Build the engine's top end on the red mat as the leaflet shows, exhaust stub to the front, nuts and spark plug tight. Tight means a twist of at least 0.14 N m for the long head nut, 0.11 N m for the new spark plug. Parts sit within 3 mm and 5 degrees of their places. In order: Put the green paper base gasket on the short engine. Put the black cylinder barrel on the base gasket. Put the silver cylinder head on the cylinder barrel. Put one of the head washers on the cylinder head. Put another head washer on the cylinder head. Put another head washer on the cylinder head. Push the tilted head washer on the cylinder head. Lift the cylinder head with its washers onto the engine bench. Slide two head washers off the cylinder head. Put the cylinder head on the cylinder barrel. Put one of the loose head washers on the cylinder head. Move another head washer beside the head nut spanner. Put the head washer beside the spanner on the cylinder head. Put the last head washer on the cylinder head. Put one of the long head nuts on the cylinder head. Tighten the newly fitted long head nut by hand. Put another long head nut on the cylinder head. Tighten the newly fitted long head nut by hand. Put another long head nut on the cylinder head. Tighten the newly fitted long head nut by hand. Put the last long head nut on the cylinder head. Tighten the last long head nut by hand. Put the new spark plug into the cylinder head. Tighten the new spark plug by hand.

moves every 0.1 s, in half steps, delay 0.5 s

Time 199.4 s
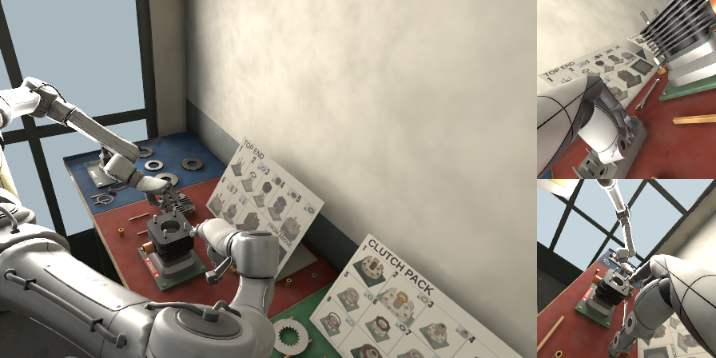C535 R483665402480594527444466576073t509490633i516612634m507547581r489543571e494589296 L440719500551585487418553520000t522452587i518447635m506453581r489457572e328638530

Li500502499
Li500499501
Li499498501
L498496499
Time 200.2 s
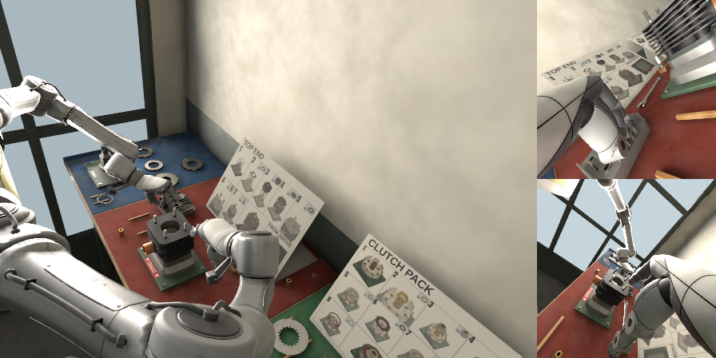C535 R483665402480594527444466576073t509490633i516612634m507547581r489543571e494589296 L440719501551585487418553520000t522452587i518447635m506453581r489457572e328637530

L501460503503496506500
L504464509504492518500
L508478515507488531500
L512488520506484539500
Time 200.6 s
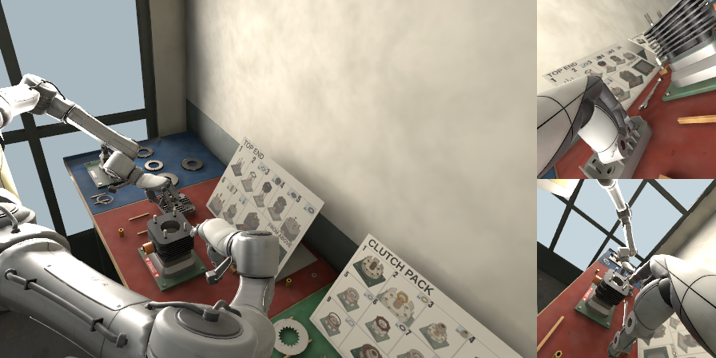C535 R483665402480594527444466576073t509490633i516612634m507547581r489543571e494589296 L440717501551585487418553520000t522452587i519448635m506453581r489457572e328636531

L510492523506482544500
L509492523505482543500e582424511
L509492521504482540500e583432505
L507494517504484536500e579444500
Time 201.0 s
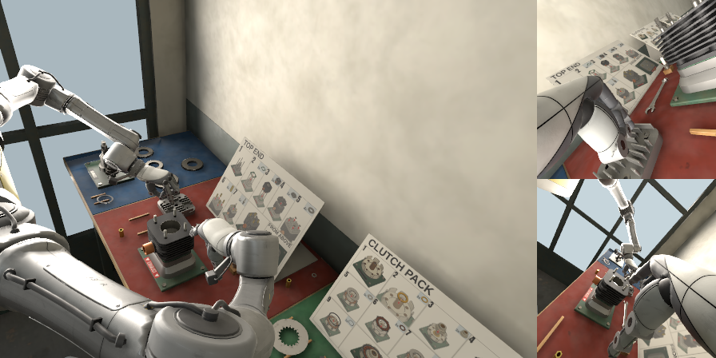C535 R483665402480594527444466576073t509490633i516612634m507547581r489543571e494589296 L440710503541591492411542517000t522452587i519448634m506453581r489457572e330626533

Re503500504 L506494514503488529500e565454496
L503494508501494519500
L501496503500498509500
hold
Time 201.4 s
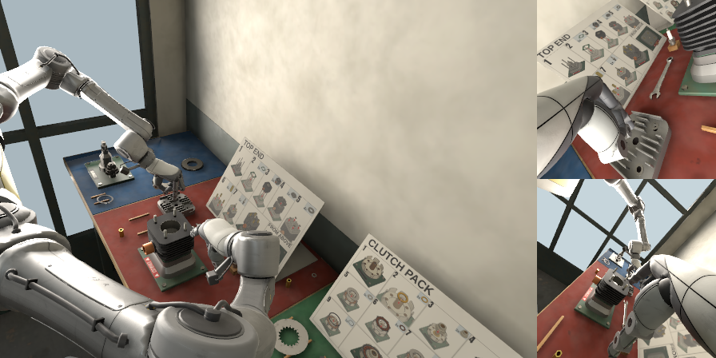C535 R483665402480594527444466576073t509490633i516612634m507547581r489543571e494589296 L441710508517599498402517506000t522452587i519448634m506453581r489457572e341614536

L496500498
hold
hold
L502502496500504491500
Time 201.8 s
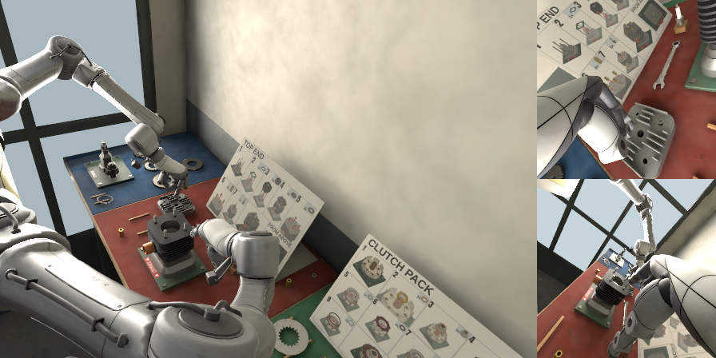C535 R483665402480594527444466576073t509490633i516612634m507547581r489543571e494589296 L442709511499600500400499499000t522452587i519448634m506453581r489457572e354604535

L506504497500508482500
L508506497499512472500
L512508495499514463500
L513510496496516460500
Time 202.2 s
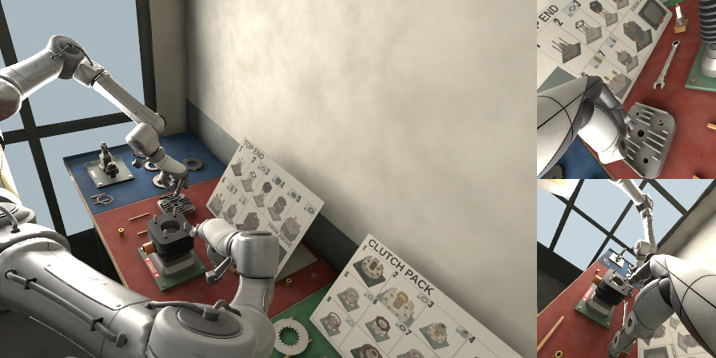C535 R483665402480594527444466576073t509490633i516612634m507547581r489543571e494589296 L442709511499600500400499499000t522452587i519448634m506453581r489457572e354604535

L513512498494518459500
L515510497494518459500
L515514497494516459500
L512518499494512468500
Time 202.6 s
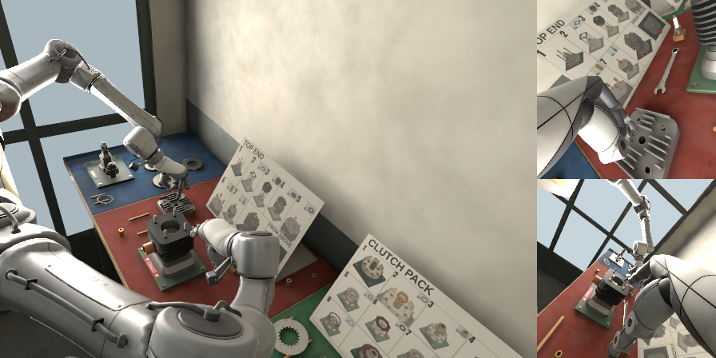C535 R483665402480594528445466576073t509490633i516612634m507547581r489543571e494589296 L445710511513599499401513506000t522452587i519448634m506453581r489457572e350608536

L507522499496508478500
L504522497498504487500
L499520497
L498516499
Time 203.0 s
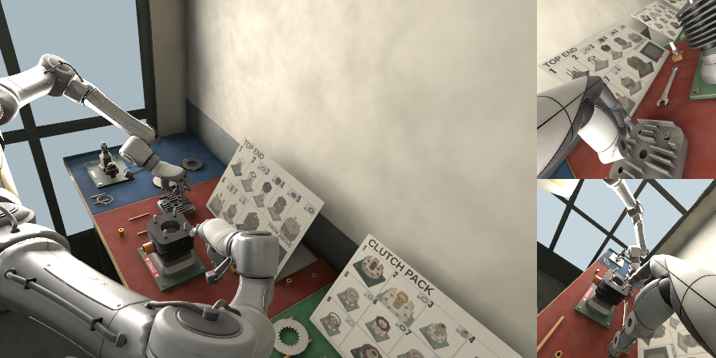C535 R483665402480594527445466576073t509490633i516612634m507547581r489543571e494589296 L450712509543590492412544518000t522452587i519448635m506453581r489457572e342623535

L498512499
L498510499
L498506499
L498502499
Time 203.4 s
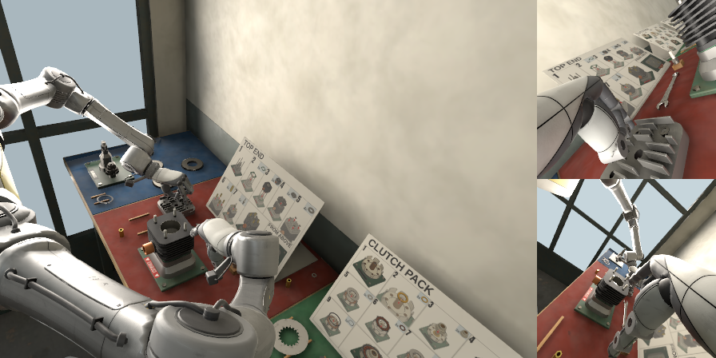C535 R483665402480594527444466576073t509490633i516612634m507547581r489543571e494589296 L451717509552585488418553520000t522452587i519448634m506453581r489457572e342631533

hold
Li500501500
hold
hold
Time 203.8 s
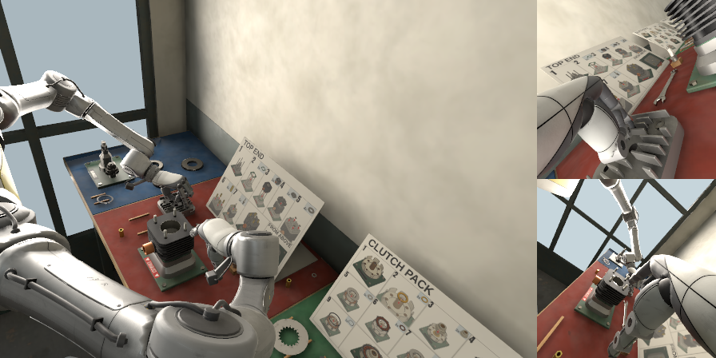C535 R483665402480594527444466576073t509490633i516612634m507547581r489543571e494589296 L451719509552585488418553520000t522452587i519448635m506453581r489457572e343632533

L498500499
Li500499500
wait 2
L500500500i500498501
L502500501
L505500503i499497501
L508500506
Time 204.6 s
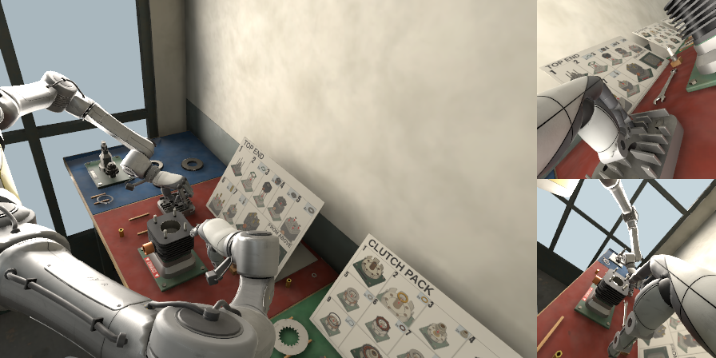C535 R483665402480594527444466576073t509490633i516612634m507547581r489543571e494589296 L451719509552585488418553520000t522453587i519450634m506453581r489457572e343633533

L511500508
L513498509
L513498509
L512500511
L512500511
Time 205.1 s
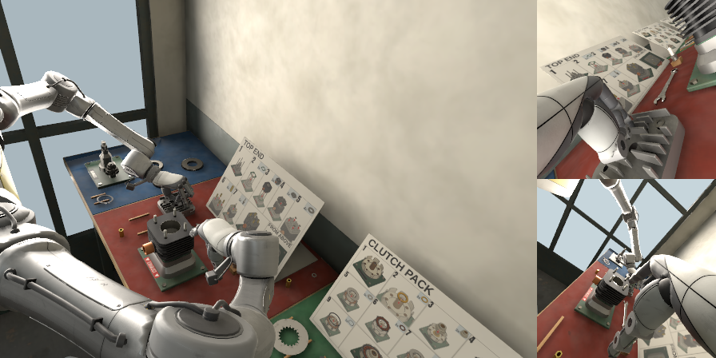C535 R483665402480594527444466576073t509490633i516612634m507547581r489543571e494589296 L452719510552585488418553520000t522452587i519448635m506453581r489457572e344632533

L513498509i500501500
L513498509
L511500510
L508500506
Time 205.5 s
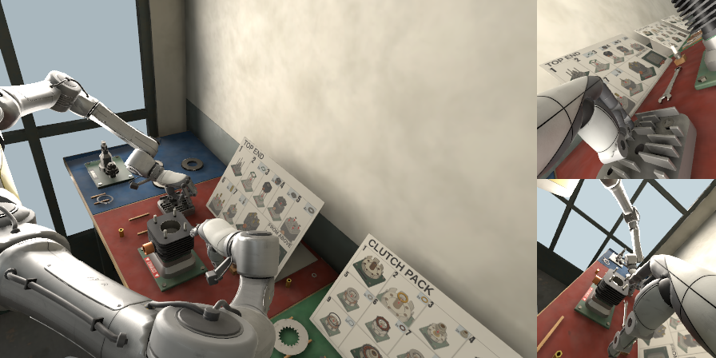C535 R483665402480594527444466576073t509490633i516612634m507547581r489543571e494589296 L455719512552585488418553520000t522452587i518447635m506453581r489457572e347632533

L505498503
L504498502
hold
L498498499
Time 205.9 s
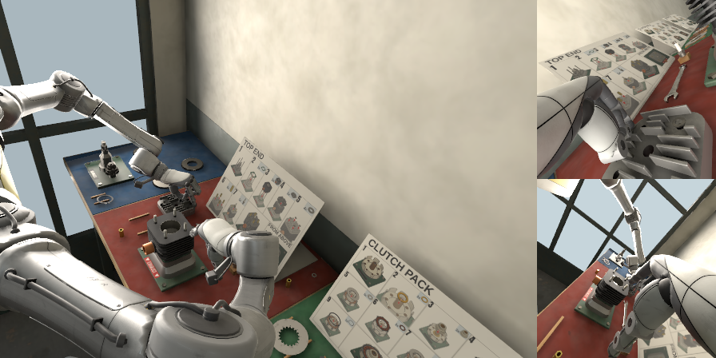C535 R483665402480594527444466576073t509490633i516612634m507547581r489543571e494589296 L458719514552585488418553520000t522452587i518448635m506453581r489457572e351631533

hold
L498496499
L498488499
L497478496
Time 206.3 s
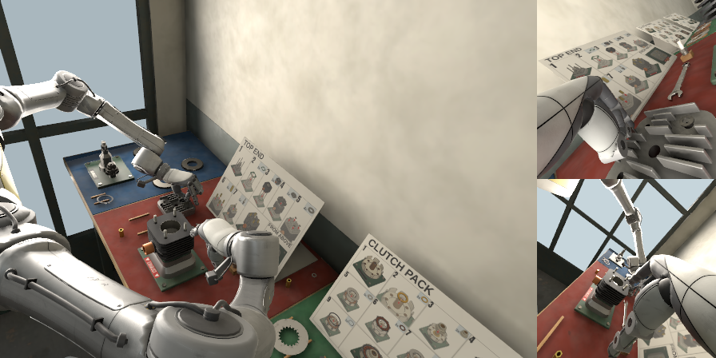C535 R483665402480594527444466576073t509490633i516612634m507547581r489543571e494589296 L460719515552585488418553520000t523452587i518448635m506453581r489457572e352631533

L489468490
L478464482
L459476467
L444490455
L437498447
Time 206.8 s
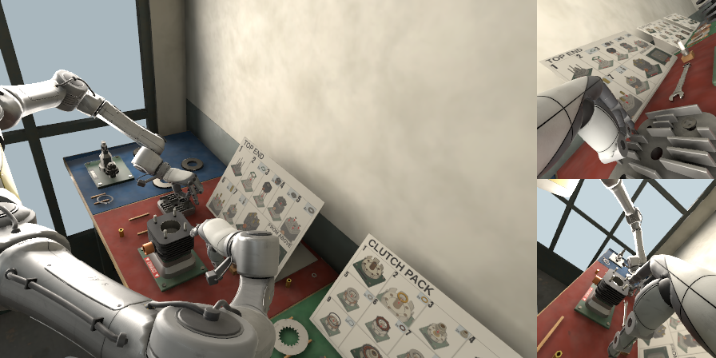C535 R483665402480594527444466576073t509490633i516612634m507547581r489543571e494589296 L460718515552585488418553520000t523452587i518448635m506453581r489457572e351631533

L439500448
L451508459
L467516472
L483520485
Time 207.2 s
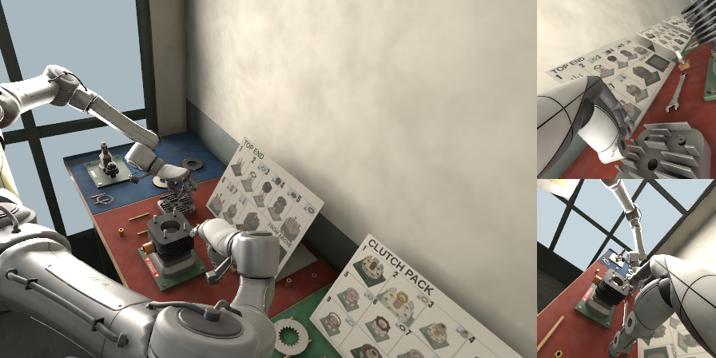C535 R483665402480594527444466576073t509490633i516612634m507547581r489543571e494589296 L454713510552585488417553520000t523452587i518448635m506453581r489457572e345628534

L495518493
L498516499
L498514499
L498510499
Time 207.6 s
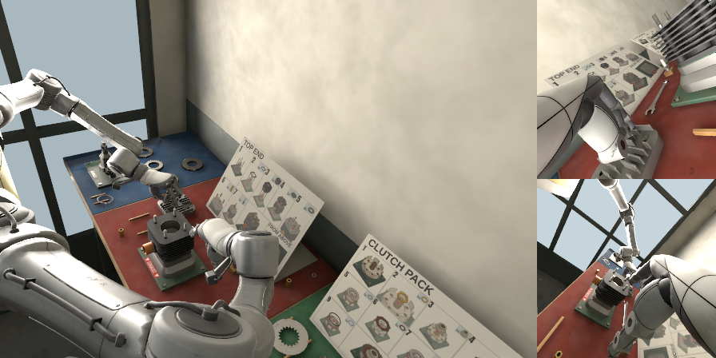C535 R483664402480594528445466576073t509490633i516612634m507547581r489543571e494589296 L442714501552585488417553520000t523452587i518448635m506453581r489457572e331633532

L498506499
L498502499
Li500501500
hold
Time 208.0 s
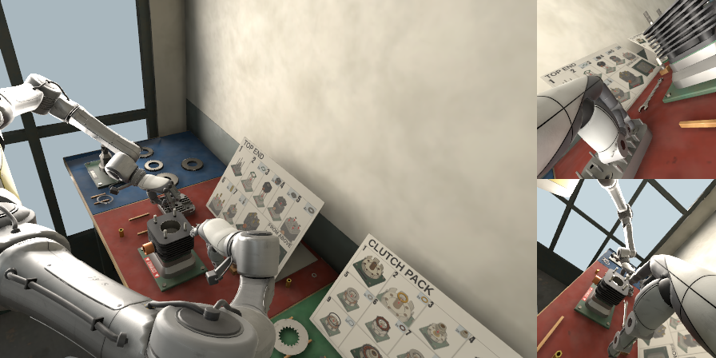C535 R483665402480594527445466576073t509490633i516612634m507547581r489543571e494589296 L442718500552585488418553520000t523452587i518448635m506453581r489457572e331636531

hold
L498500499
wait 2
L498502499
hold
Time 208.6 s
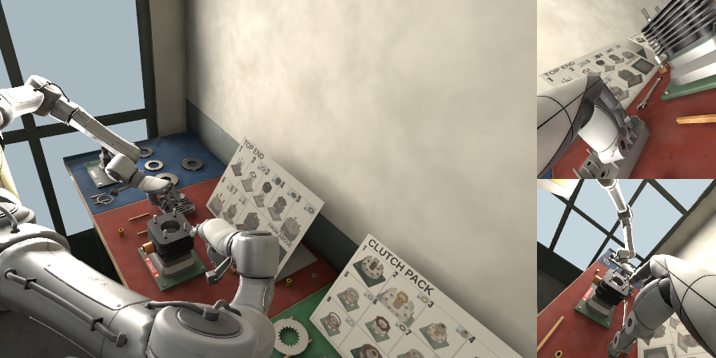C535 R483665402480594527444466576073t509490633i516612634m507547581r489543571e494589296 L442719500552585488418553520000t522452587i519449634m506453581r489457572e331637531

hold
L496502498
L493502496
L489502492
L487502491
L484502492
L482500491
L483500489
L483502489
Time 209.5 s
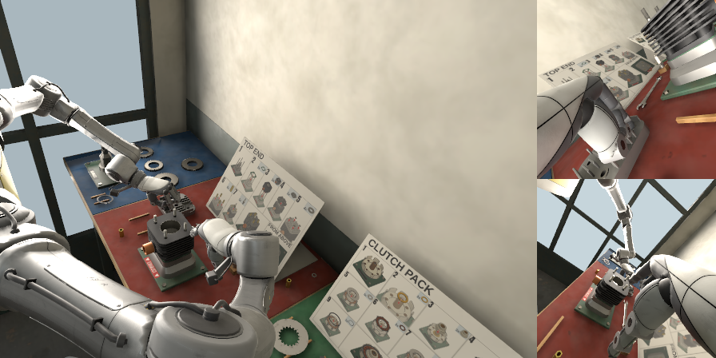C535 R483665402480594527445466576073t509490633i516612634m507547581r489543571e494589296 L441719500552585488418553520000t523452587i519448635m506453581r489457572e330637531

L483502489
L483502489
L485502490
L487500491
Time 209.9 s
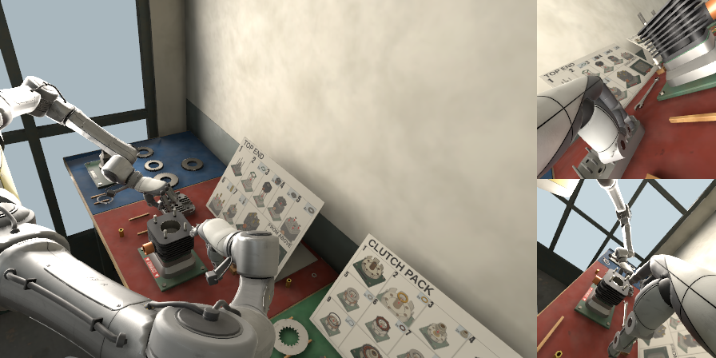C535 R483665402480594527444466576073t509490633i516612634m507547581r489543571e494589296 L438719498552585488418553520000t522452587i519448635m506453581r489457572e327638530

L490500493
L494500495
hold
L496498498
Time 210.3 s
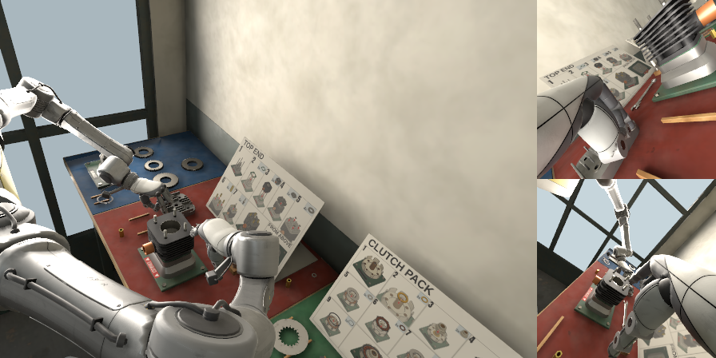C535 R483665402480594527444466576073t509490633i516612634m507547581r489543571e494589296 L436719496552585488418553520000t522452587i518448635m506453581r489457572e325638529

hold
hold
L499488497
L500474500501500503500
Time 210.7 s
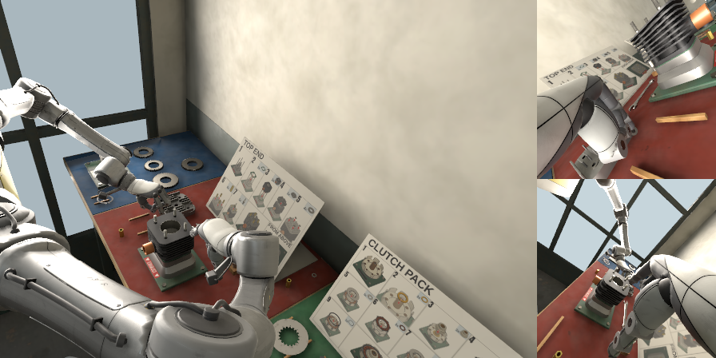C535 R483665402480594527444466576073t509490633i516612634m507547581r489543571e494589296 L434720495552585488418553520000t522452587i519450634m506453581r489457572e323639529

L508460511502494513500
L517454524506488528500
L524460535506484539500e546434524
L530470543507480547500e574424527
L532478546506478548500
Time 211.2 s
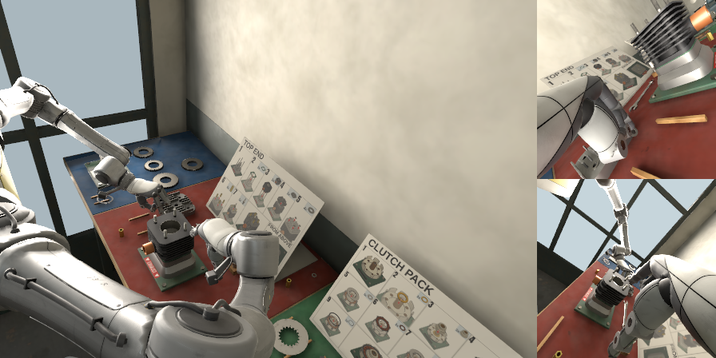C535 R483665402480594527444466576073t509490633i516612634m507547581r489543571e494589296 L434717495551585488417553520000t522452587i519450634m506453581r489457572e322637529

L528482542505480547500
L522490536504484540500
L516496526503488529500
L507500513501494516500
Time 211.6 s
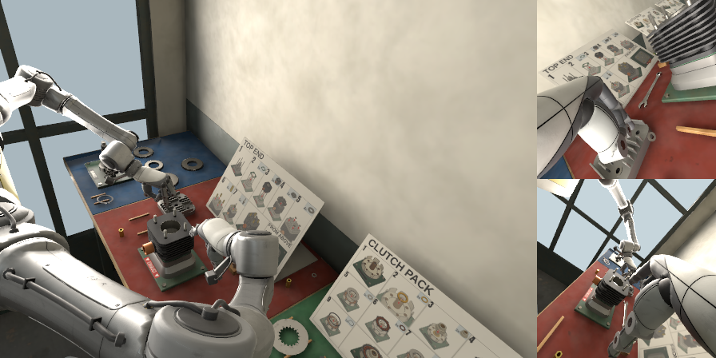C535 R483665402480594527444466576073t509490633i516612634m507547581r489543571e494589296 L438710502529595496405530512000t522452587i519450634m506453581r489457572e330626533

L501498503
hold
hold
Li500498501
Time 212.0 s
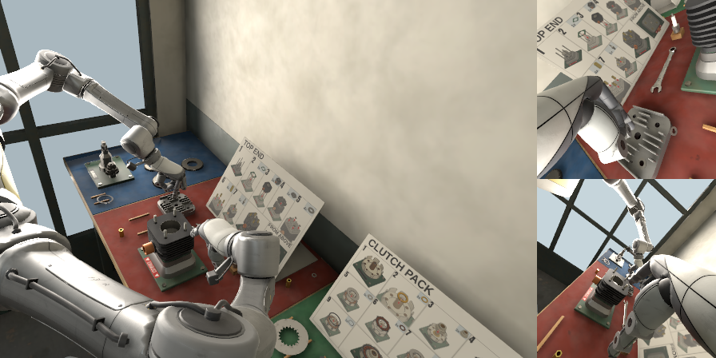C535 R483665402480594527444466576073t509490633i516612634m507547581r489543571e494589296 L442709510504600500400504501000t522452587i519450634m506453581r489457572e342616535

Lt499499508i498490503
Lt496508531i497470505
Lt490532545i497453502
Lt488551536i498452497
Lt491549516i501467495
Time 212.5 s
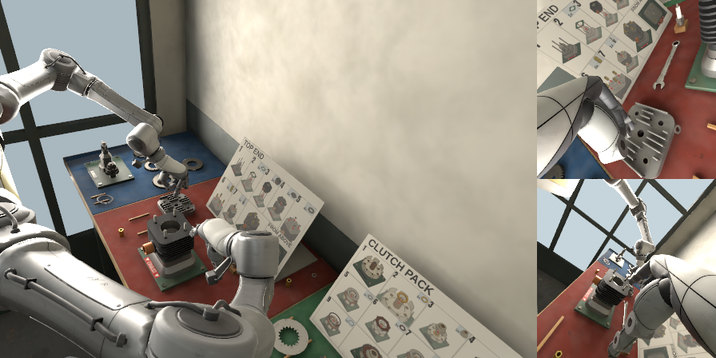C535 R483665402480594527444466576073t509490633i516612634m507547581r489543571e494589296 L442709511499600500400499499000t522452587i519450634m506453581r489457572e346615535

Lt495528501
Lt498512498i501495499
hold
hold
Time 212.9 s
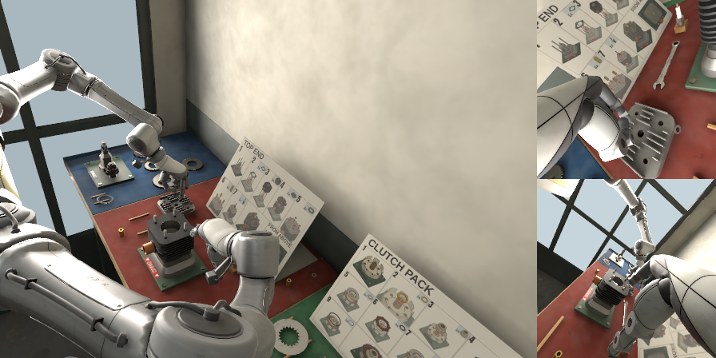C535 R483665402480594527445466576073t509490633i516612634m507547581r489543571e494589296 L442709511499600500400499499007t518460618i516421639m506453581r489457572e346615536

Lt501496501i500502501
Lt501492501i500505501
Lt502490501i500508501
Lt502490500i500510500
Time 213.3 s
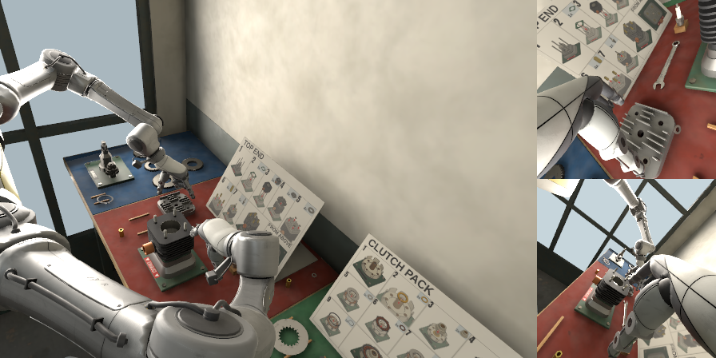C535 R483665402480594527444466576073t509490633i516612634m507547581r489543571e494589296 L442709511499600500400499499074t509510633i516388634m506453581r489457572e346615535

Lt502491500i500510500
Lt502491500i500510500
Lt502490500i500510500
Lt501495500i500504500
Lt500494500i500507500m500500499r500499499
Lt500501500i500502500
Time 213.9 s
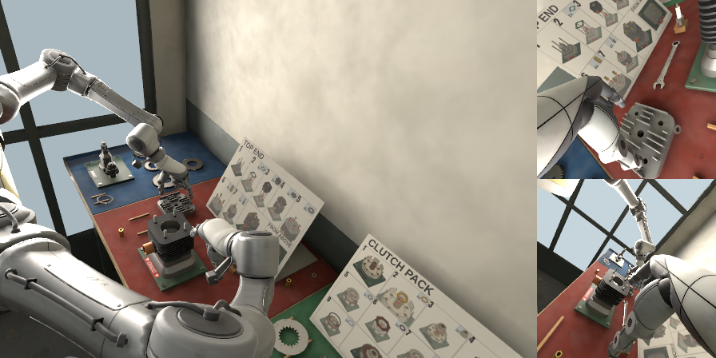C535 R483665402480594527444466576073t509490633i516612634m507547581r489543571e494589296 L442709511499600500400499499058t510499634i517397636m506453581r489457572e346615536

Lt500498500i499504500
Lt500497500i500505500
Lt501486499i501514499m500500497r500500498
Lt500501500i501500500m500500501r500501501
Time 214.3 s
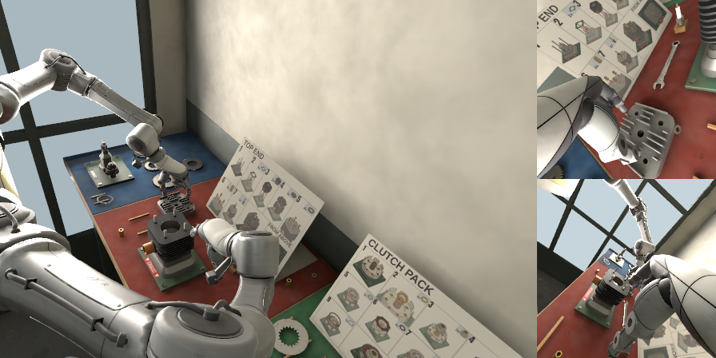C535 R483665402480594527444466576073t509490633i516612634m507547581r489543571e494589296 L442709511499600500400499499041t512488634i517409635m506453581r489457572e346615536

L498502499t500501500i500498500m500500501
L498508499t499505500i499493500
L498518499501498498500
L499526497t500501500
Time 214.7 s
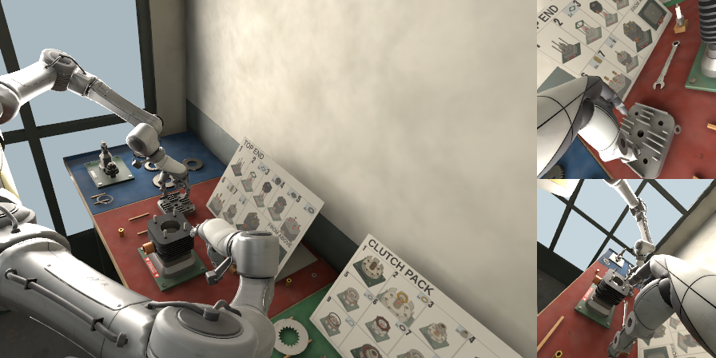C535 R483665402480594527444466576073t509490633i516612634m507547581r489543571e494589296 L442709511499600500400499499035t513485634i516415635m506453580r489456571e346615536

L499528497
L498526499
L498520499
L498514499
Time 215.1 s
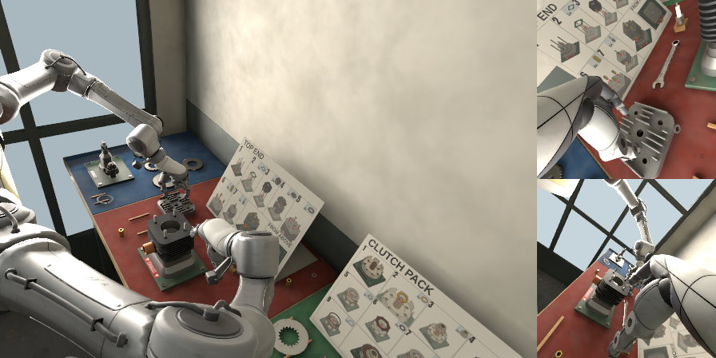C535 R483665402480594527444466576073t509490633i516612634m507547581r489543571e494589296 L442711511500600500400500499034t513484634i516414635m506453580r489457572e346617535

L498508499
L498504499
hold
hold
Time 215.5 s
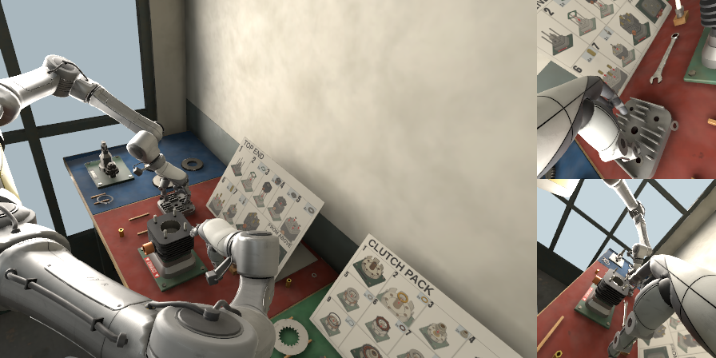C535 R483665402480594527444466576073t509490633i516612634m507547581r489543571e494589296 L442716511500600500400500499035t513485634i516414635m506453580r489457572e347620535

hold
Lt501497500i500504500
Lt501495500i500505500
Li500505500
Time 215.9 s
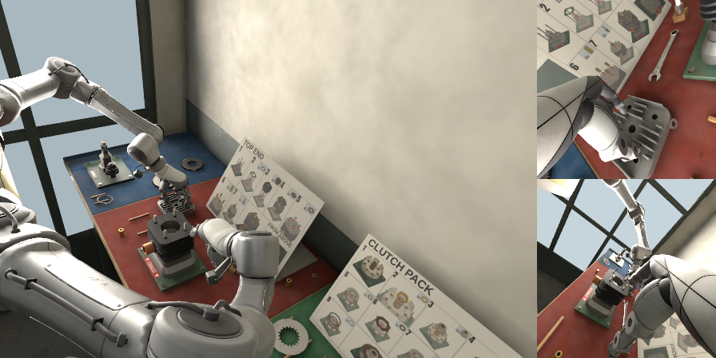C535 R483665402480594527444466576073t509490633i516612634m507547581r489543571e494589296 L442718511500600500400500499035t513485634i516414635m506453580r489457572e348621535

Li500505500
Lt500502500
Lt500495499i501505499r500499499
Lt501485498i502514498m500500497r500500497
Lt502476495i503522495r500500497
L496496498t501476495i502522495m500500497r500500497
L497494496t502475494i502524494m500500497r500500497
L499486497t502476495m500500497r500500497
L499476497t502476495m500500497r500500497
